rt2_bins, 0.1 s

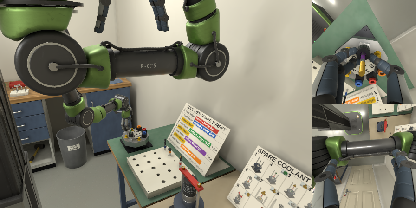R 259 -223 1615, 0 0 -100, 100 0 0, 126, tips 0 -75 146, 12 74 147, -12 74 147. L 475 546 916, 0 -1 -100, 67 74 -1, 14, tips 0 18 143, 12 -23 147, -12 -4 142. Base. Camera 85 -690 1639, 41 83 -39, 90 -44 0

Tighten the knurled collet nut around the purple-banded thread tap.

0 128 128 128 128 128 128 0 128 128 128 128 128 128 128 128 128 128 128 128 128 128 128 230 128 131 129 128 125 129 128 127 129 128 128 128
